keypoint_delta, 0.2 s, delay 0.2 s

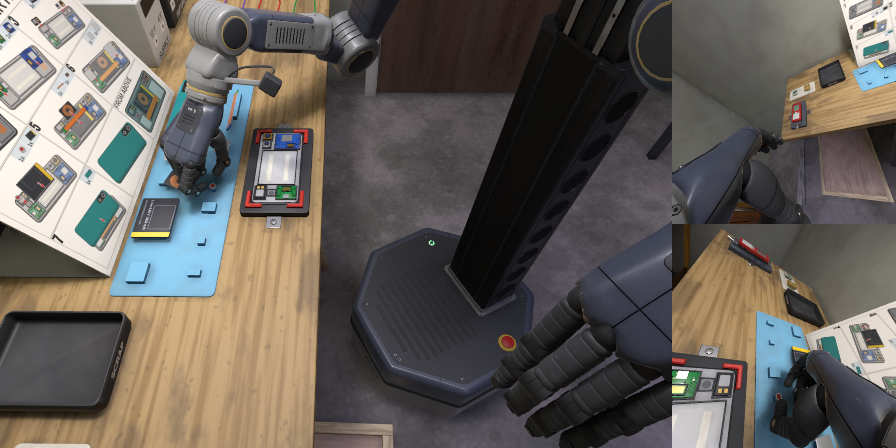R -209 549 487, 0 100 0, -51 0 -86, 9, tips 18 30 106, 18 64 108, 7 44 74, -10 40 66, -21 39 59. L 167 304 117, 0 100 0, 89 0 45, 96, tips 15 12 123, 21 -106 124, 4 -106 125, -13 -107 122, -28 -104 102. Base. Camera 1420, -1 81 59, 100 1 0

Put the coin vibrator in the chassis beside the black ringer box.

R501512501501501503497501495t500500500i500500500m499500499r500500500l500500500 L500500500500500500500500500 B500500500
